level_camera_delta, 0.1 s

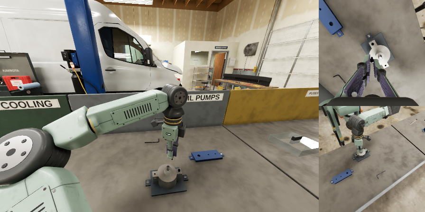R 48 335 341, 0 100 1, -40 1 -92, 8. Base. Camera 465, 0 35 94, 100 0 0

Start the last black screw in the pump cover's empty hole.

R457491481499463500492 B500500500
